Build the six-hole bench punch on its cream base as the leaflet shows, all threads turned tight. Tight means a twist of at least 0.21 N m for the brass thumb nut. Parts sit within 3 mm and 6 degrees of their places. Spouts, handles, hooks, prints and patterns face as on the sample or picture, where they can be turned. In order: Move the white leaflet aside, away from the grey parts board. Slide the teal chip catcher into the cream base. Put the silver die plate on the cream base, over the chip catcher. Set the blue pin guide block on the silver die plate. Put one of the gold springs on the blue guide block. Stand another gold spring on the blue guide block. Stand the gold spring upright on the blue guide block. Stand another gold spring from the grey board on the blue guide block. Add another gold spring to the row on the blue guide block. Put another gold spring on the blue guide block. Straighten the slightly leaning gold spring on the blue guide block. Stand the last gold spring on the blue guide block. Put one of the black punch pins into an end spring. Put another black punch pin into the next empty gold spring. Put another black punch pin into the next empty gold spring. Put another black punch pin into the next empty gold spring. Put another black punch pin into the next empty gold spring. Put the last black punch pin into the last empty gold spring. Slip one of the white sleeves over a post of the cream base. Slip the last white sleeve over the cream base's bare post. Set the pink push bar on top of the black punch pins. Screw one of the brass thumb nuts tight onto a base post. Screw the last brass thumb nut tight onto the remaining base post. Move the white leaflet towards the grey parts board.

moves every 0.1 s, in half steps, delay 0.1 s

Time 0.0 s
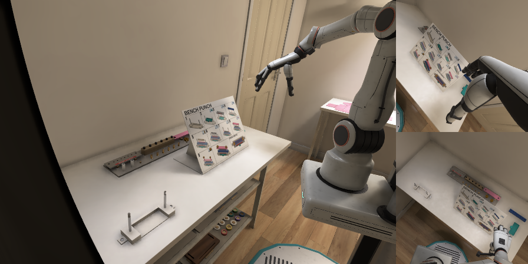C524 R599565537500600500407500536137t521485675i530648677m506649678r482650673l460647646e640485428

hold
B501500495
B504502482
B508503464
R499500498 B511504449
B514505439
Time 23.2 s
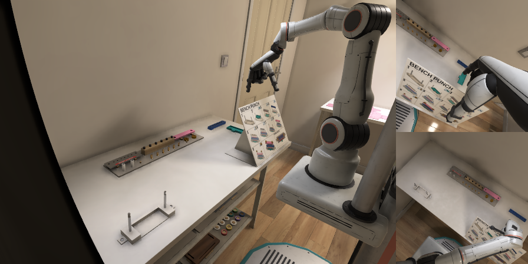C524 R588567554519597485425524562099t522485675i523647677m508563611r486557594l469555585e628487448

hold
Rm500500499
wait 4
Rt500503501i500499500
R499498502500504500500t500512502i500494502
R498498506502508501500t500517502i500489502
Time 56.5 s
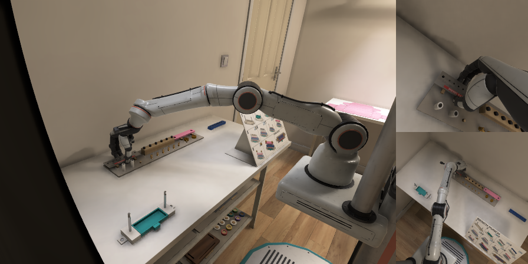C524 R419643486500600500423500564044t521531677i534597678m509597678r486557589l470556580e547553450

Rr500501496l500501497
Rr500501496l500501497
R502498501
R502490501r500501496l500501497
R502482501
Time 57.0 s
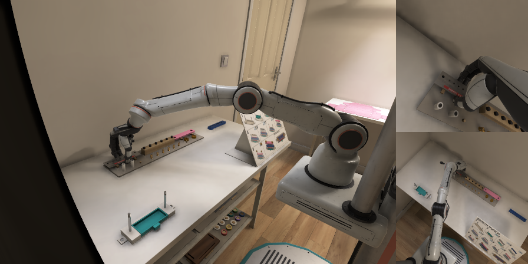C524 R419643486500600500423500564044t522531677i533597678m509597678r486558583l470557575e547553450

R503464500
R505450497r499502498l500501499
R513442480
R527450460
R540462437
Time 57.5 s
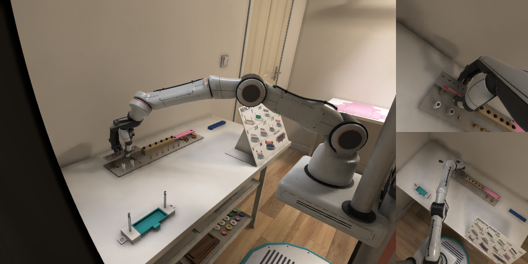C524 R420635484500600500424500565044t522531676i533597678m509597678r486560580l469559573e549546449

R551476420500500500500
R556482410
R558482408
R556482410
R558482411
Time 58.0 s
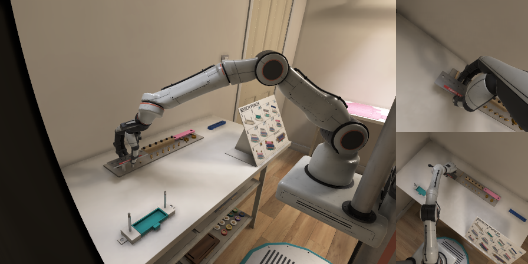C524 R434628461498600500424498564044t522531676i533597678m509597678r486560580l469559572e558524439

R558482408
R556482410
R555484411
R555482411498500496500
R558482408
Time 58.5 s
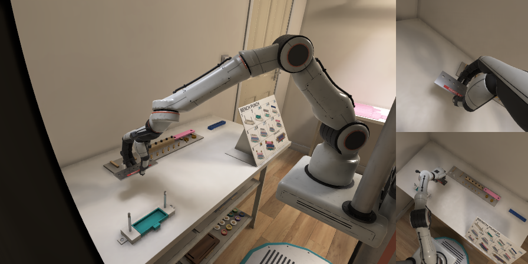C524 R449624437498600500424498565044t522531676i533597678m509597678r486560580l469559572e568512429

R556482410
R555484411t501530493r500501499
R556482410
R553482414
R549486419
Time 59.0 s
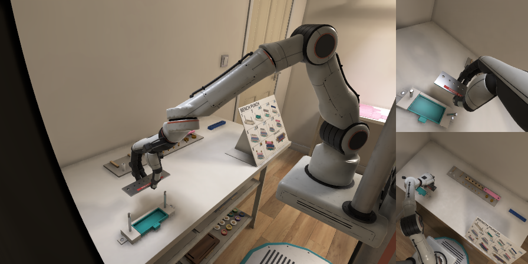C524 R464620412499600500424499565044t521531677i533597678m509597678r486561579l469559572e578504420

R542498434
R531508451
R517516472
R509518489
R504512498
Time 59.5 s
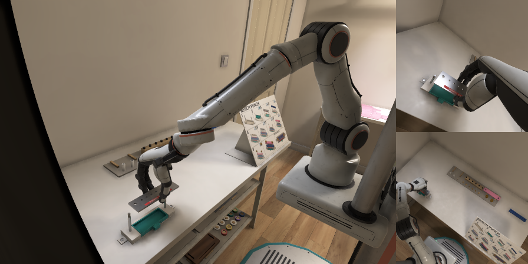C524 R472622399499600500424499565044t521532677i533597678m509597678r486561579l469559572e583503414

hold
hold
hold
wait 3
R495496493
R488498486
